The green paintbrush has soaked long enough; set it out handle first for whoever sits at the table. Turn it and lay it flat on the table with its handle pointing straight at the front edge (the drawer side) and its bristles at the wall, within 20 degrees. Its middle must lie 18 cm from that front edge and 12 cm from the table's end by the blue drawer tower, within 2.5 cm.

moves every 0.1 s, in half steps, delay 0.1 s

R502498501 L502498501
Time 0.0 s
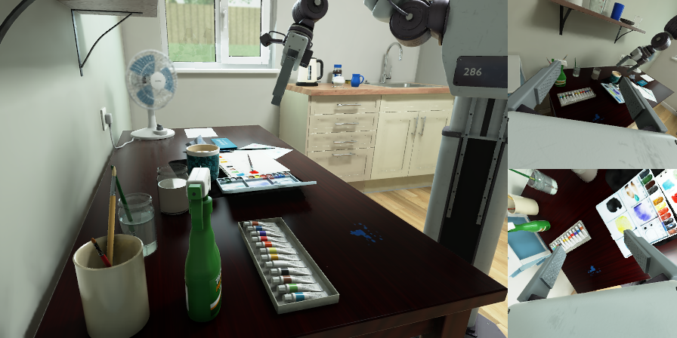C518 R513523457467590472502530595104e546419525 L593486368404507529529499596104e714514351

R502500501 L503496503
Re491498495 L503492503e500492500
Re484496494 L503482500e500484500
Re477494494 L502474501e499476502
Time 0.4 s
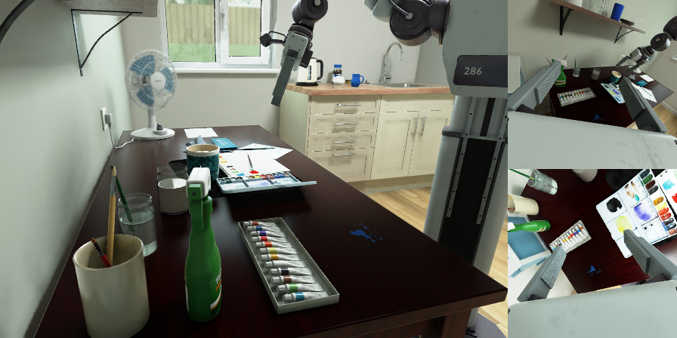C518 R513523457467590472502530595104e545419525 L594484368404507528529499596104e714512351

Re472492492 L502468501e499470502
Re471492491 L503466503e499466502
Re470494493 L503462503e500464500
Re470494493 L503460503e498462499
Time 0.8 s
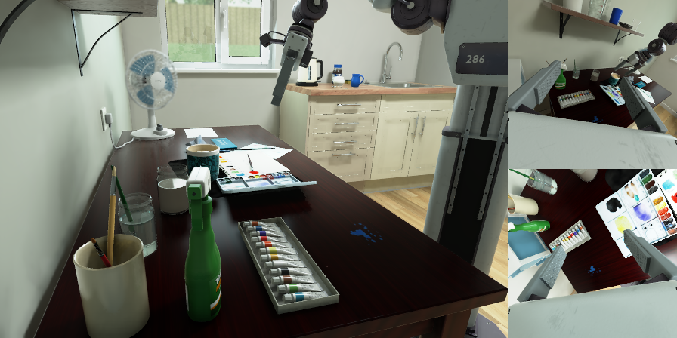C518 R513523457467590472502530595104e541417524 L593478368404507529529499596104e714507351

Re470496493 L502460501e498462499
Re474496494 L503462500e500464500
Re475498495 L503466500e500466500
Re481498497 L504470501e499472502
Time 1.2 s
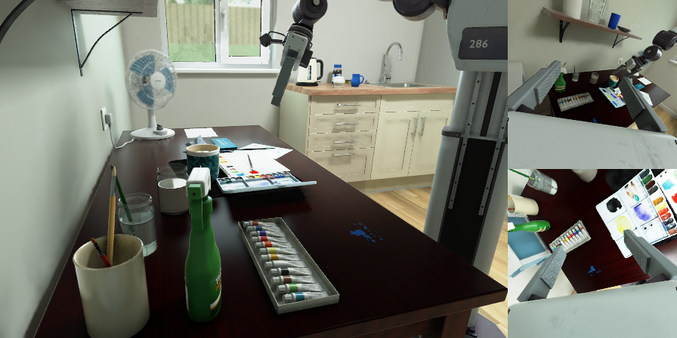C518 R513523457467590472502530595104e535416523 L593470368404507529529499596104e714499351

R504496501 L503478503e497480500
L503486503e497490500
Le498496499
R502498501
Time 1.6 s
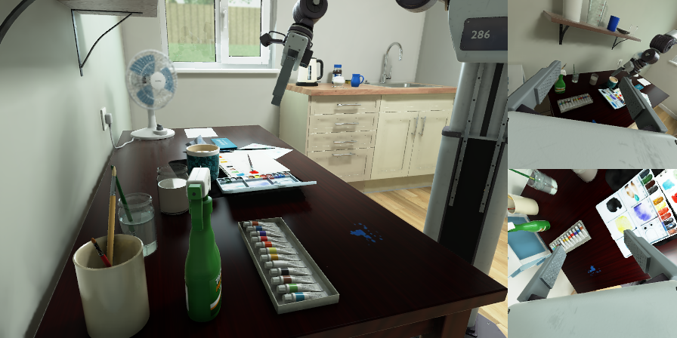C518 R513523457467590472502530595104e532416523 L593466368404507529529499596104e714494351

hold
hold
hold
Re497508503
Re493528518
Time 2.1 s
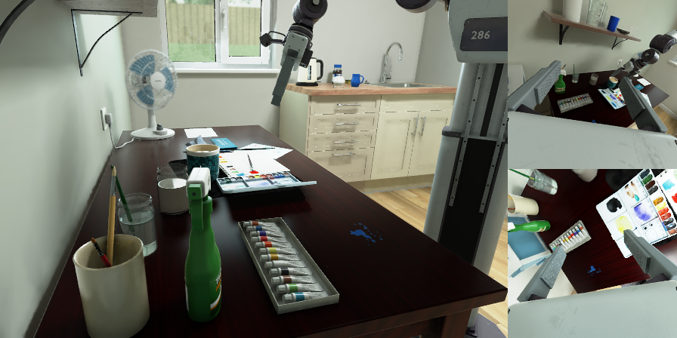C518 R513523457467590472502530595104e532416523 L593466368404507529529499596104e714494351

Re491546529
Re491554529
Re491558526
Re490558521
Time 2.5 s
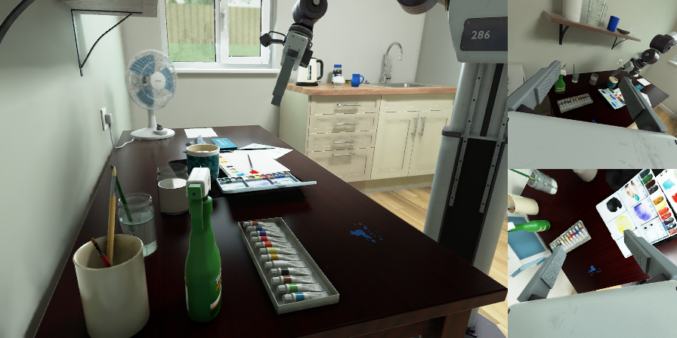C518 R513523457467590472502531595104e531424528 L593466369404507529529499596104e714494351

Re490556518
Re491554514
Re492548509
Re494546508
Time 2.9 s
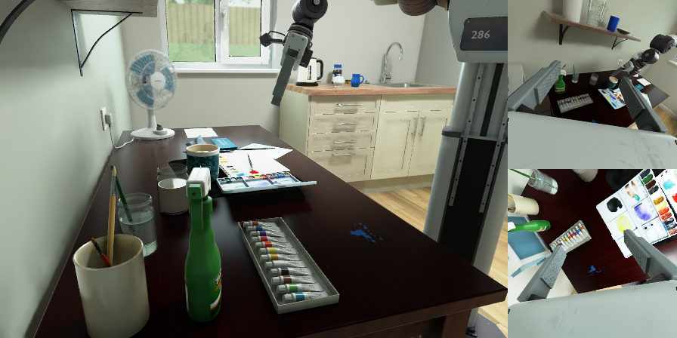C518 R513523457467590472502531595104e530435533 L593466368404507529529499596104e714494351

Re493544505
Re493542502
R502498501500500500462e494534498
R498498496e492528494
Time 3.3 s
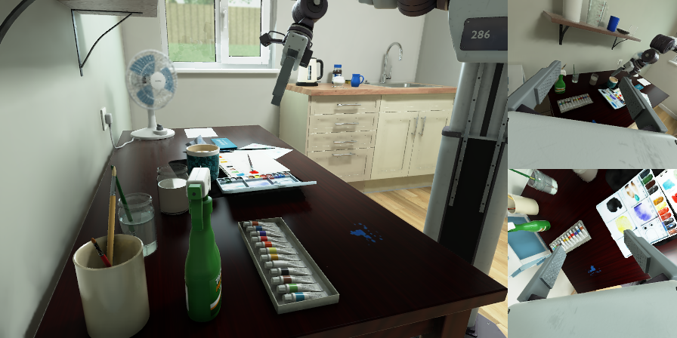C518 R513523457467590472502530595103e529444534 L593466368404507529529499596104e714494351

R489498488
R472500471500496506500
R456500456501492508500
R439500436500488516500
